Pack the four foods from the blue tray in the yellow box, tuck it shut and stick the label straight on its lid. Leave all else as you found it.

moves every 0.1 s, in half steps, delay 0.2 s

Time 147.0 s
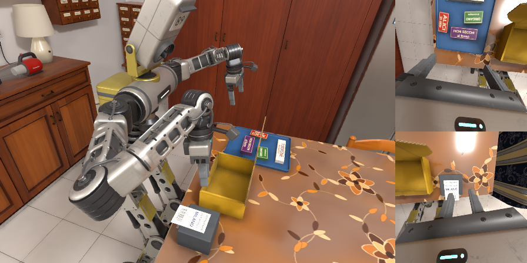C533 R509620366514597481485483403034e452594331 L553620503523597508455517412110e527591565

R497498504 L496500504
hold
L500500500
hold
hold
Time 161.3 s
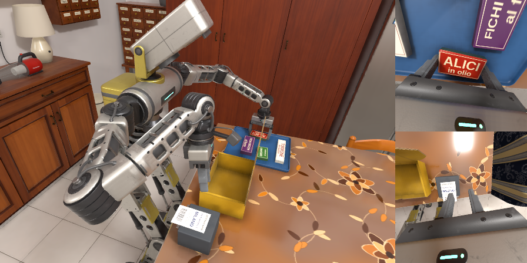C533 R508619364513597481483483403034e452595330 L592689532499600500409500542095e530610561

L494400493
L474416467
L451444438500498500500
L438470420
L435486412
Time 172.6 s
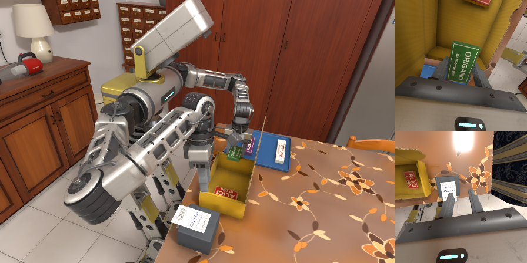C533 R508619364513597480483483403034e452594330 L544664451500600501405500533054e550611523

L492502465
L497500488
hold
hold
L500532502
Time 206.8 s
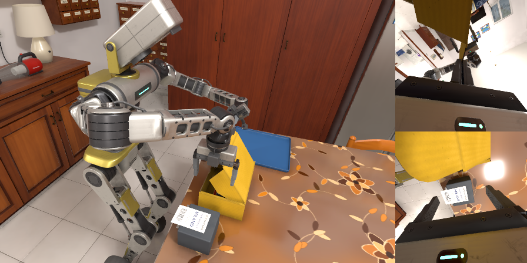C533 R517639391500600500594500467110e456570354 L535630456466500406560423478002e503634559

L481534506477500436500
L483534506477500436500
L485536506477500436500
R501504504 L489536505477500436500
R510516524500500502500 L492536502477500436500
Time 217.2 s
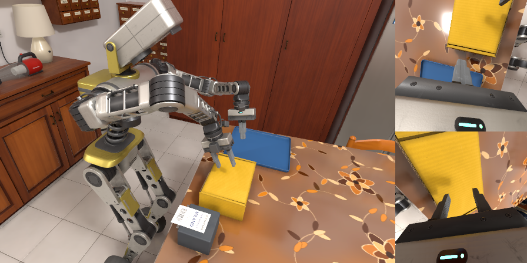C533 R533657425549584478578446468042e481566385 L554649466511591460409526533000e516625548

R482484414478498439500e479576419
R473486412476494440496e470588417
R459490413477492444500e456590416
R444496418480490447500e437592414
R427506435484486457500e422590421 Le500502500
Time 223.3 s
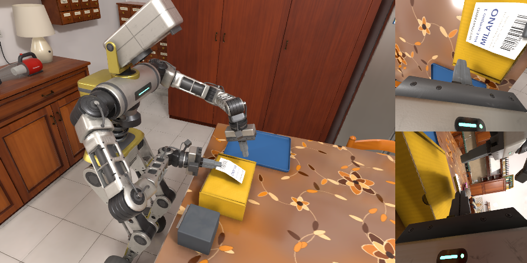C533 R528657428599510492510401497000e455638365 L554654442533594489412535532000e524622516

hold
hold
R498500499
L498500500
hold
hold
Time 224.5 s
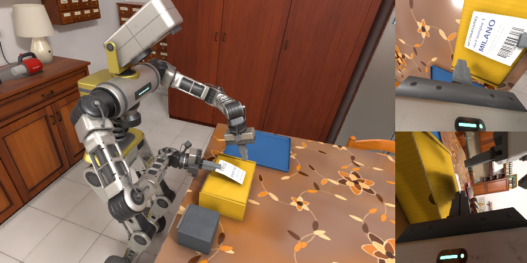C533 R527662429599515491514401495000e454640365 L552657436533594489412534532000e522624509

L489552463
R500500500 L496540484
L499524496
L502514500
hold
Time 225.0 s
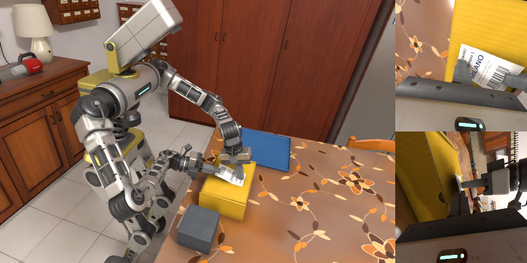C533 R527665429598517491516402494000e454640366 L549669424533594489412534532000e519627501

hold
R498500500500500500512 L502512500
R496500501 L502510500
R482496502
R463490498500498500506
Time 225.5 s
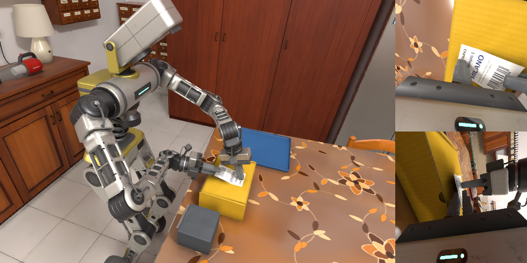C533 R527665429598517491516402494012e454640366 L549669424533594489412535532000e519627501

R456484477500494500500
R456478453500490500512 L500508500
R464474426500484500500e434432417 L496496501
R474474407500480500512e413408409 L489486505e506492507
R479472398500478500500e392398422 L466486512
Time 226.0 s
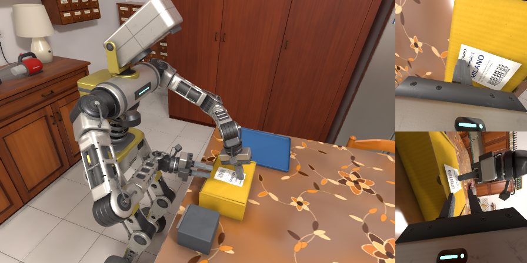C533 R516660420599517499517402495030e443633353 L548668424533594489412534533000e519627501

R479474400500478500508e382402443 L449494520
R480478414500482500500e398420466 L458514516
R484484432500486500500 L483524508
R493492461500492500500 L499518502
R499498486 L500510502
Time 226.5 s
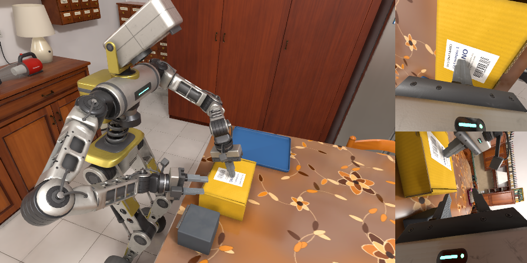C533 R511654396597517516517402498050e416610340 L540669427533594488412535532000e519629505

hold
hold
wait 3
L500508502
L497498503
L489486505
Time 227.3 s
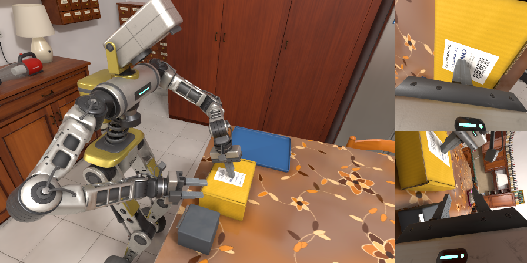C533 R511654394597517517517402498050e414609340 L540669427533594488412535532000e519630505

L466486514
L449496520
L458514516
R500500498 L483524506
L496518501
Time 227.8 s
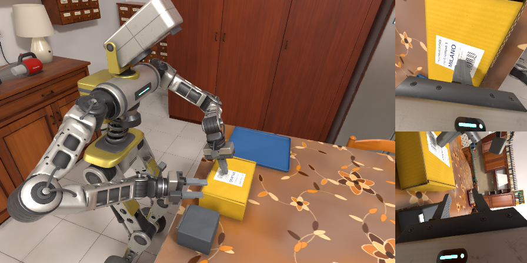C533 R511654394597517517517402498050e414609340 L531668431533594488412535532000e518632507

hold
L500510500500500502500
hold
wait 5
L500486500
L501462504500500502510
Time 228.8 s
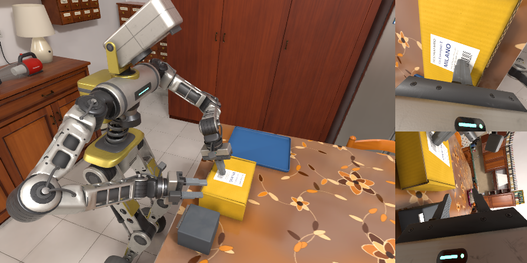C533 R510654394597517517517402498050e414609340 L531669431533594488412535532000e518632508

L505438523
L510432551500500500524e524460542
L513442575e528446569
L516456587500500500514e522450587
L515464593e511452594
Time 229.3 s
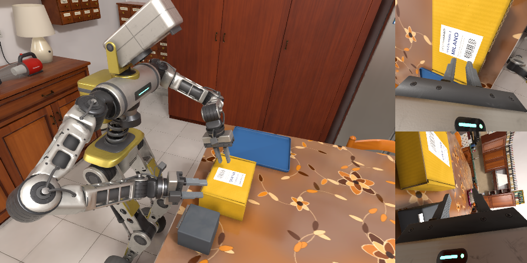C533 R511654394597517517517402498050e414608340 L533655441532594488412534532024e523624516

L515464593500500500514e501456594
L515462593e491466592
L516464589502500501508
L513470575
L509478555
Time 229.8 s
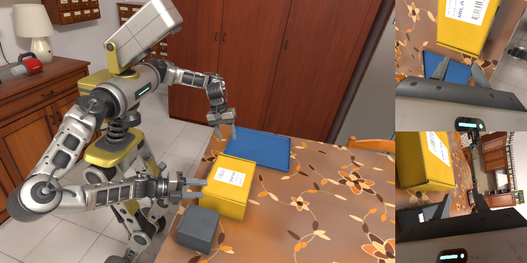C533 R511654394597517517517402498050e414608340 L537645466532594488412534532060e522614541

L505488530
hold
hold
hold
hold
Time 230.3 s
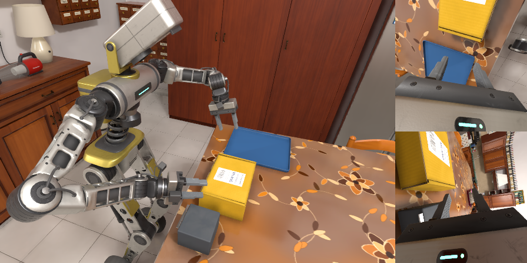C533 R511654394597517517517402498050e414608340 L538642473532594489412534533060e520612548

hold
hold
hold
hold
hold
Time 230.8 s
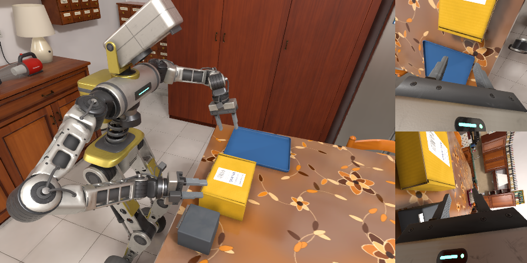C533 R511654394597517517517402498050e414608340 L538642473532594489412534533060e520612548

hold
hold
hold
hold
hold
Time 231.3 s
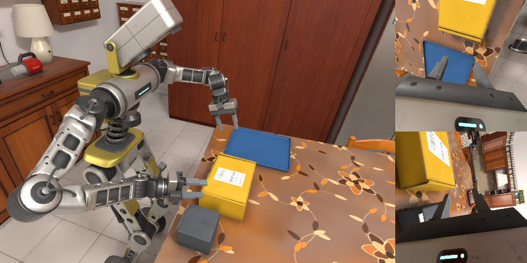C533 R511654394597517517517402498050e414608340 L538642473532594489412534533060e520612548

done
